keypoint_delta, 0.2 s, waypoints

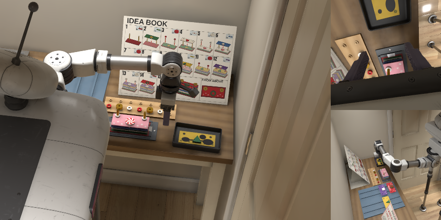R 103 1339 1378, 0 100 1, -11 1 -99, 74. Base. Camera 1434, 5 69 72, 100 -7 0

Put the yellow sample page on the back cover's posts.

R441500511497501498499499498 B500500500
